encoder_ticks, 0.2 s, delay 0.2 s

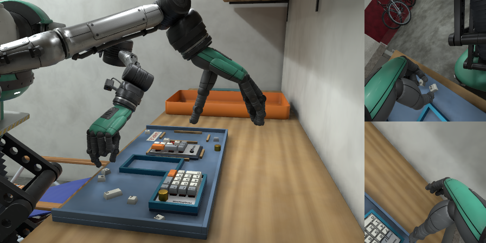R joints 79 54 -60 97 -122 77 -142, 606 -249 195, 0 0 -100, 100 0 0, 96, tips 15 -12 123, 21 106 124, 4 106 125, -13 107 122, -28 104 102. L joints 87 19 -96 96 112 -64 -66, 339 -87 48, 0 0 -100, 70 71 0, 13, tips 15 -26 124, 15 -67 125, 6 -43 74, -10 -40 66, -21 -39 59. Torso joints 236. Base. Camera 498 -825 347, 4 96 -27, 100 -5 -1
2944,2657,1370,3150,654,2921,437,96,15,-12,123,21,106,124,4,106,125,-13,107,122,-28,104,102,3033,2263,960,3139,3323,1323,1293,13,15,-26,124,15,-67,125,6,-43,74,-10,-40,66,-21,-39,59,236,0,0,2048

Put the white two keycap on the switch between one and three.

2944,2657,1370,3150,654,2921,437,96,15,-12,123,21,106,124,4,106,125,-13,107,122,-28,104,102,3026,2264,958,3138,3318,1330,1291,13,15,-27,124,15,-67,125,6,-43,75,-10,-40,66,-21,-39,59,236,0,0,2048
